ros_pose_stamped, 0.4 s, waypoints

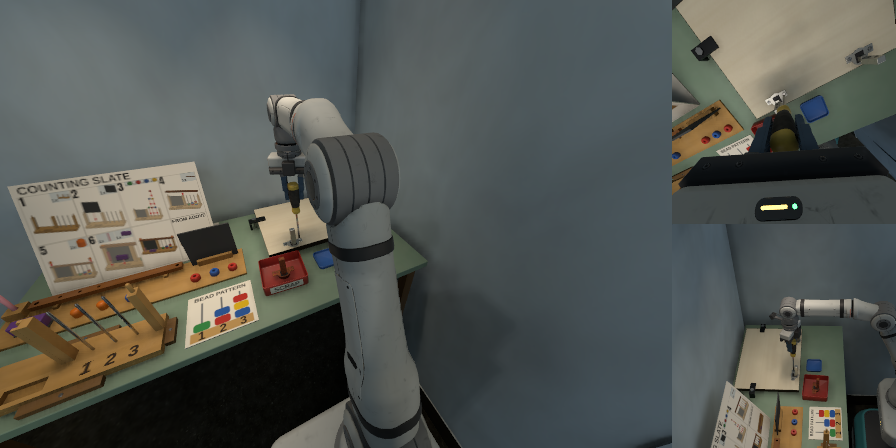R 592 -25 201, -2 1 -100, -39 -92 0, 31. Base. Camera 3 113 515, 74 -34 -58, -42 -91 0
pose: {position: {x: 0.5923, y: -0.0251, z: 0.2012}, orientation: {x: -0.980, y: 0.199, z: 0.009, w: 0.001}}
gripper: {position: 0.0311}
base: {forward: 0.0000, left: 0.0000, turn_left: 0.000}

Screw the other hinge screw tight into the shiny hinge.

pose: {position: {x: 0.5920, y: -0.0254, z: 0.1921}, orientation: {x: -0.990, y: 0.142, z: 0.009, w: 0.002}}
gripper: {position: 0.0001}
base: {forward: 0.0001, left: 0.0000, turn_left: 0.000}
